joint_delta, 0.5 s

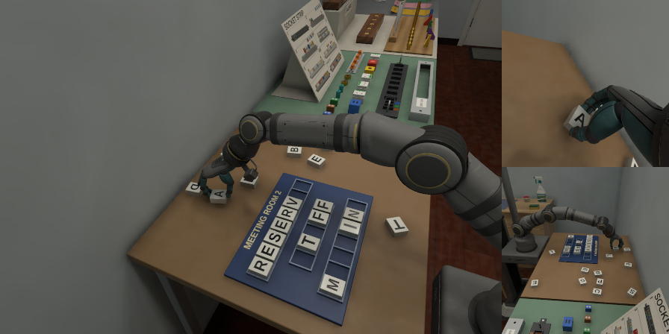R joints 16 53 13 50 9 45 -34, 689 -42 28, 0 0 -100, 95 32 0, 34, tips 13 17 105, 17 63 105, 4 63 105. Torso joints 379. Base. Camera 360 379 556, 37 -67 -65, -90 -43 -6

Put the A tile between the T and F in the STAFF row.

R507255477827500403570485t502524493i500483496m500492498 B500500500
